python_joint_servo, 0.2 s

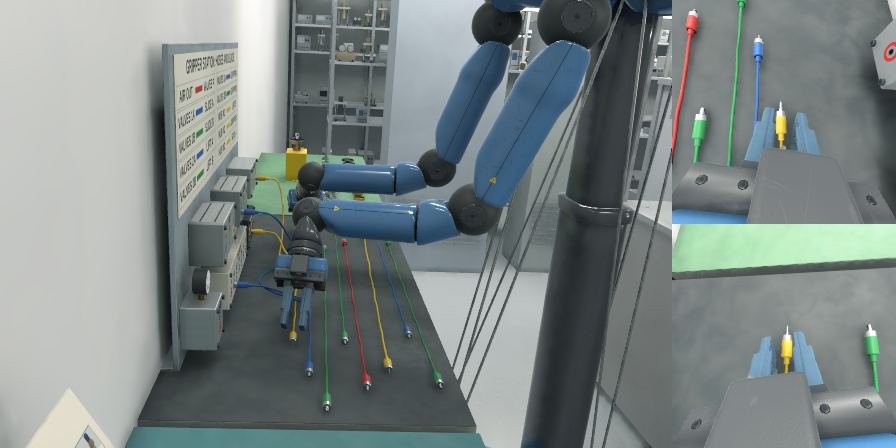R joints 9 11 77 -44 -76 78, 523 -436 34, 12 -70 -70, -99 -17 0, 23. L joints -17 14 74 -45 -94 97, 525 244 35, 11 70 -70, 99 -16 0, 23. Torso joints 782. Base. Camera 509 1245 529, -5 -96 -29, -100 4 5
right.servo_j([0.153, 0.192, 1.352, -0.769, -1.328, 1.359])
right.gripper.move(0.023)
left.servo_j([-0.296, 0.242, 1.287, -0.782, -1.637, 1.693])
left.gripper.move(0.023)
torso.move(0.782)
base.move(0.000, 0.000, 0.000)

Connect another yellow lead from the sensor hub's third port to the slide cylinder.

right.servo_j([0.157, 0.200, 1.293, -0.769, -1.288, 1.393])
left.servo_j([-0.300, 0.248, 1.223, -0.782, -1.591, 1.730])
